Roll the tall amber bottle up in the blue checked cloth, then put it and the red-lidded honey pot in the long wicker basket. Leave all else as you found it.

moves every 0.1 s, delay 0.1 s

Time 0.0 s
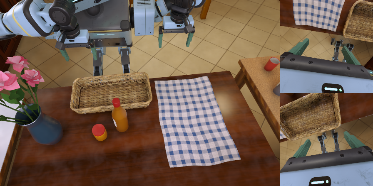C556 R434634387500600500400500496110e360600395 L533630401500600500400500497110e572594465

hold
B500501501
B501504503
B503507505
B504511507
B505515510
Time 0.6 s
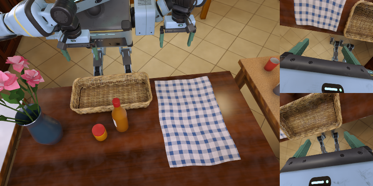C556 R437634386500600500400500495110e364600393 L536630401500600500400500495110e575594466

B507519513
B508522516
B509525517
B509528519
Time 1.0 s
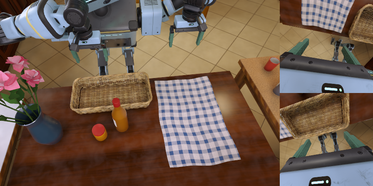C556 R450634383500600500400500491110e378600387 L549630402500600500400500491110e586594469

B510530521
B511533523
B512535524
B512537525
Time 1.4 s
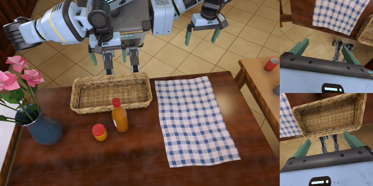C556 R470634380500600500401500484110e400600379 L568630406500600500401500485110e601594475

B512538526
B513538527
B513539527
B513539527
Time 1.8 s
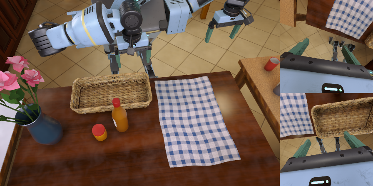C556 R496634379500600500403500476110e426600372 L591630412500600500403500477110e619594484

B513539527
B513539527
B513538526
B512536525
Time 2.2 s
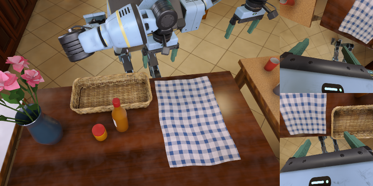C556 R522634379500600500405500469110e453600367 L615630420500600500405500469110e636594493

B511535524
B511533523
B510530521
B510527519
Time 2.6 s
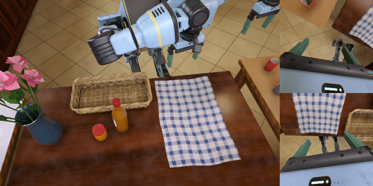C556 R546634381500600500408500462110e476600364 L635630428500600500407500463110e650594503

B509525517
B508522515
B506519513
B505515511
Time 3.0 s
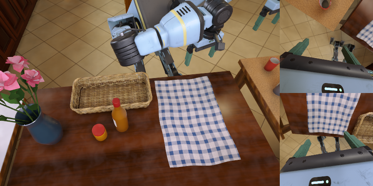C556 R562634383500600500410500457110e492600363 L648630435500600500409500458110e660594510

B504511508
B503507505
B501504503
hold
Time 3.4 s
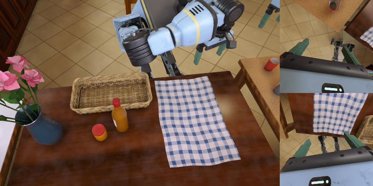C556 R568634385500600500410500455110e498600363 L654630438500600500410500456110e663594513

hold
hold
hold
hold
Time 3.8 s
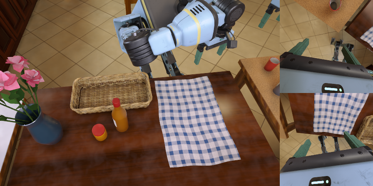C556 R568634385500600500411500455110e498600363 L654630438500600500410500456110e663594513

hold
R499500500
R493501499501504498500
R485502497503508496500
R475504495505511494500
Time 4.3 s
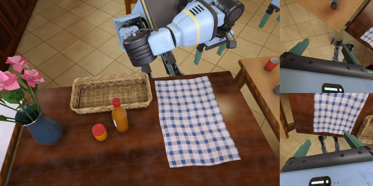C556 R567634385502600501409502459110e493601361 L654630438500600500410500456110e663594513

R469505495506514493500
R467505494507516493500
R468504494507516493500e450513499
R468504494507516493500e449513503
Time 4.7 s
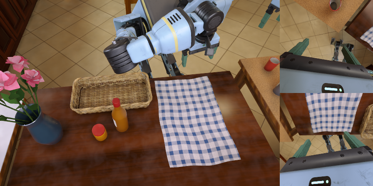C556 R554636382513599508403515480110e473607359 L654630438500600500410500456110e663594513

R467504493506516492500e449518505
R467505493506516492500e453526505
R467505493507516493500e453528508
R468505493507516493500
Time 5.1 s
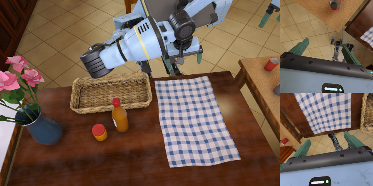C556 R539638379527595512404527505110e452617361 L654630438500600500410500456110e663594513

R468504493507516493500
R467504493506516493500
R467504492506516492500
R467504492506516492500
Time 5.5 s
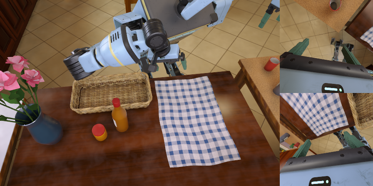C556 R525640376541590513412535531110e432626371 L654630438500600500410500456110e663594513

R467504492507516493500
R467504492507516493500
R466504491506516493500
R466504491506516493500
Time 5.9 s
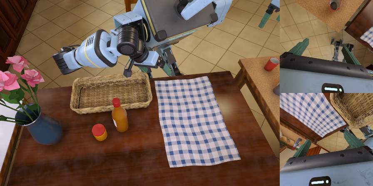C556 R511642372554584511427540555110e416634387 L654630438500600500410500456110e663594513

R466504492507516492500
R467504491506516492500
R466504491506516493500e482516541
R466504491507516493500
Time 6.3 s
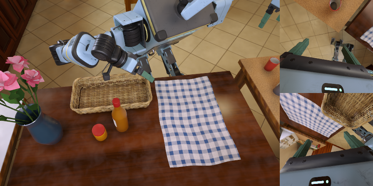C556 R497644368565576504447542574110e406641406 L654630438500600500410500456110e663594513

R466504491506516492500
R466505491506516493500
R466504491506517493500e495511533
R466504490507517493500e496513531
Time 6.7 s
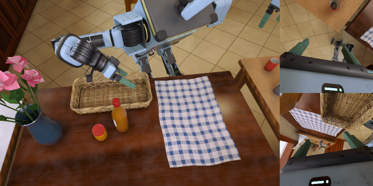C556 R482645364573568494472538588110e402646423 L654630438500600500410500456110e663594513

R466505490506516493500
R466505491506516493500
R465504491506516492500
R466504491506516492500
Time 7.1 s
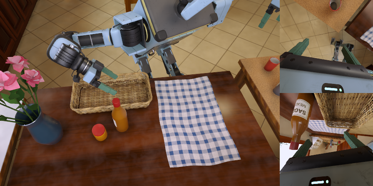C556 R468647360577560482498531595110e401649435 L654630438500600500410500456110e663594513

R467505490507516493500e501505519
R471506489507516493500e501505515
R477507488506516493500e501504514
R486509487506516493500
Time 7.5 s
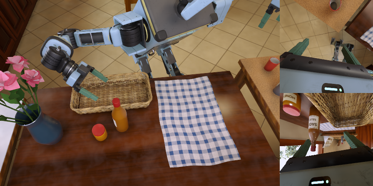C556 R455649355578554469524520595110e402651442 L654630438500600500410500456110e663594513

R494510485506517492500
R506513482506517492500
R515514481506516493500
R517513484505513494500
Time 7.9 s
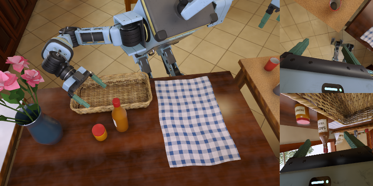C556 R454654348575549455548507587110e402650445 L654630438500600500410500456110e663594513

R514510488503509496500
R508505494502505498500
R503501498
hold
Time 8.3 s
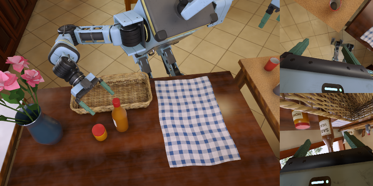C556 R459657344572547449558500581110e402648445 L654630438500600500410500456110e663594513

hold
R507504495e499503495
R515509489499500500493
R524515483
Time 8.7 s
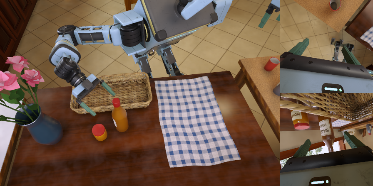C556 R462659341572547448558500581103e401649442 L654630438500600500410500456110e663594513

R530519480500500500492
R531518479
R527516481500500500490
R521513485e500497478
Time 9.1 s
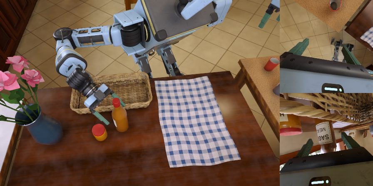C556 R475666333572547449558500581085e401645430 L654630438500600500410500456110e663594513

R515510489
R508505494
hold
hold
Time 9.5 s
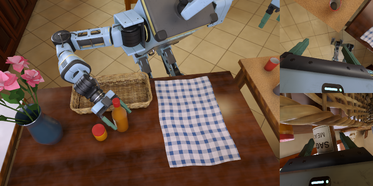C556 R479669330572547448558500581085e401644425 L654630438500600500410500456110e663594513

R500500500500500500460
R500500500500500500460
R500500500500500500460
R500500500500500500460
R500500501500500500490
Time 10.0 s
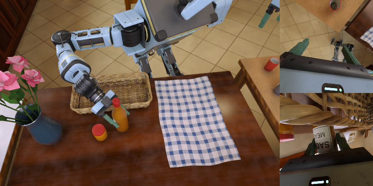C556 R479669330572547448558500581059e401644425 L654630438500600500410500456110e663594513

R500500501500500500490
R500499501500500500490
R500491500
R500482500
R500475500
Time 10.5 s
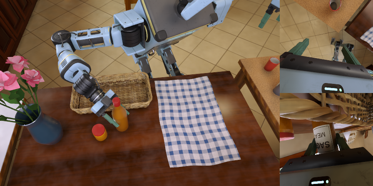C556 R479666330572547449558500581059e401644425 L654630438500600500410500456110e663594513

R500475501
R500483500
hold
hold
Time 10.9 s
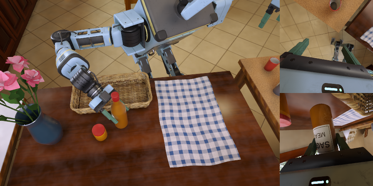C556 R479660330572547449558500581059e401643425 L654630438500600500410500456110e663594513

hold
R503486501500499502500
R508474502501498505500e502498486
R516466504502497509500
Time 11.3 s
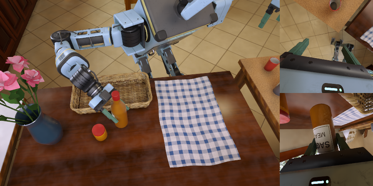C556 R480655330571550450557501582059e402642422 L654630438500600500410500456110e663594513

R522465505503495513500
R527476506504494515500
R529490506505494516500
R531500507505494517500
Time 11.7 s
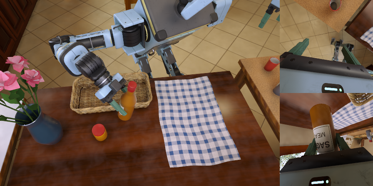C556 R491646333561568459549508587059e406638405 L654630438500600500410500456110e663594513

R530504507505493517500
R530507507505493517500
R530507507505493517500
R530507507505494517500
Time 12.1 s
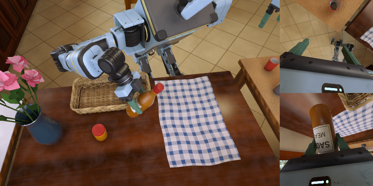C556 R503649336544585470538513592059e418636384 L654630438500600500410500456110e663594513

R529507507504494517500
R529507507505493517500e542490460
R529506507505493517500e542488465
R529506507505493517500
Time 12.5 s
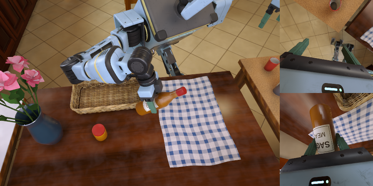C556 R516653339523595479525515596059e436633367 L654630438500600500410500456110e663594513

R528506507505494517500
R528506507505494518500e548482476
R528506507504493517500e547476483 Le500500501
R528504507504493517500e548474488
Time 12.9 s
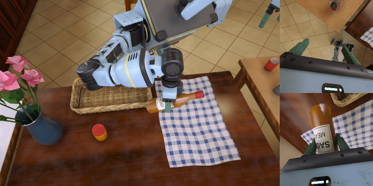C556 R528656342498599487512513598059e456626357 L654630438500600500410500456110e663594513

R528505506505494517500e549473492
R528507505505494517500e551473496
R527510506505493517500e553474500
R525518506504494516500e549485501
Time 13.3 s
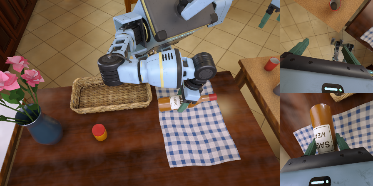C556 R540661344473596494499507600059e479615355 L654630438500600500410500456110e663594513

R522527504503495515500e546496501
R515534503503496511500e537501501
R509536502502497508500e525507500
R505534501502498505500
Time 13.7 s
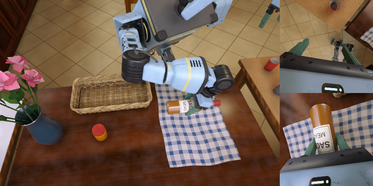C556 R547675346457590495493502600059e495615356 L654630438500600500410500456110e663594513

R504529501501498503500
R502520501500499502500
R501512501
R500505500500500500500
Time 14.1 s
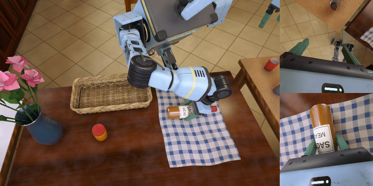C556 R548685346453588495491500600059e499621355 L654630438500600500410500456110e663594513

hold
hold
hold
R500499501
R500501501
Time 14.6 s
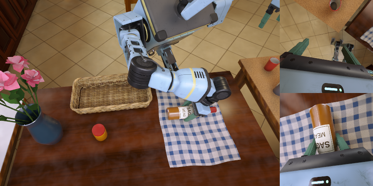C556 R548686346454588496491500600059e498621355 L654630438500600500410500456110e663594513

R500503500
R501505500
R500498500
hold
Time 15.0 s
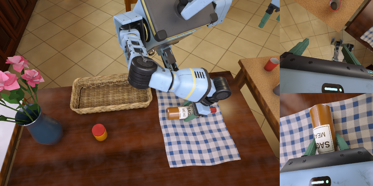C556 R548686346453588495491500600059e499622355 L654630439500600500410500456110e663594513

hold
hold
R500498501500500500500
hold
R500500500500500500524
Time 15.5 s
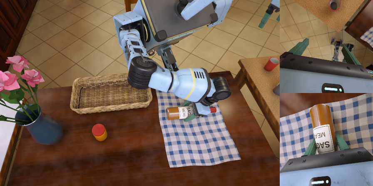C556 R548686346453588496491500600059e498622355 L654630438500600500410500456110e663594513

Re502495502
hold
hold
hold
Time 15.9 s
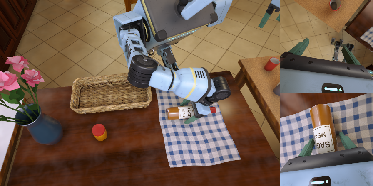C556 R548686346453588496491500600083e499620355 L654630438500600500410500456110e663594513

R500500500e503494502
hold
hold
R500495501
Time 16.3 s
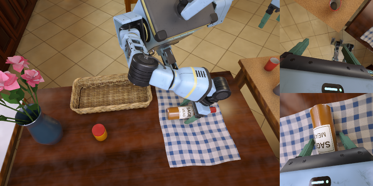C556 R548686346453588496491500600083e499619356 L654630438500600500410500456110e663594513

R500485502501501498500
R501473504501501495500
R501462508500500493500
R501463517500500491500
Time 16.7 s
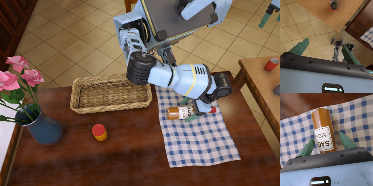C556 R548678347457590497492500600083e495613356 L654630438500600500410500456110e663594513

R501475532501500489500
R501489544502500488493
R501499549502500487500
R502506550502500487476
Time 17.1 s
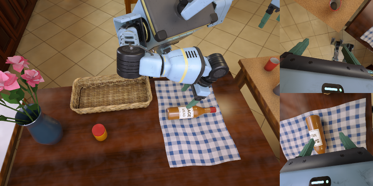C556 R548669362473596497491500600076e485610357 L654630438500600500410500456110e663594513

R504511550502501487500
R505515548502501488475
R504517546502500489500
R503520540502500490490
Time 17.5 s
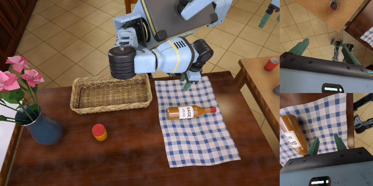C556 R549674383491600499492500600037e482611356 L654630438500600500410500456110e663594513

R502524528501500493500e505506498
R501526518
R500525510501500499500
R500519505
